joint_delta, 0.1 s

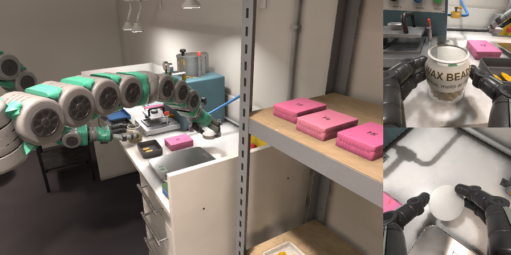R joints -11 27 1 5 -2 13 82, 1014 -59 70, 66 9 -74, 26 -96 12, 42, tips 0 -34 145, 12 19 146, -12 31 146. L joints 19 22 -2 25 137 24 -80, 854 230 44, 89 -43 -14, -44 -90 0, 56, tips 0 37 145, 12 -35 146, -12 -36 146. Camera 191 -751 542, 67 64 -39, 68 -73 -4

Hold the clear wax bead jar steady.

R500500500500500500500485t500508499i500494497m500493499 L500500500500500500500486t500468490i500526493m500526493
